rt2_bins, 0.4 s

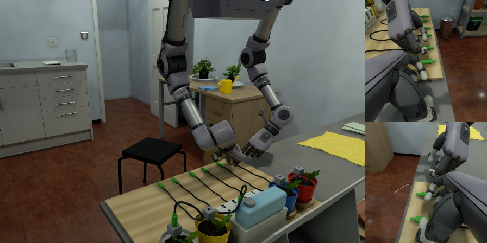R 12 -12 35, -52 -1 -86, 19 97 -13, 19, tips 15 23 108, 23 70 109, 5 43 74, -11 40 66, -27 38 59. L 12 124 34, -51 -2 -86, -26 96 13, 19, tips 15 -23 108, 23 -70 110, 5 -43 74, -11 -40 66, -27 -38 59. Base. Camera 724 -721 541, -77 55 -32, 57 82 1

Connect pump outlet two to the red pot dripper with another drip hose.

0 128 128 128 128 128 128 205 128 128 128 128 128 128 128 128 128 128 128 128 128 128 128 128 128 128 128 128 128 205 128 128 128 128 128 128 128 128 128 128 128 128 128 128 128 128 127 128
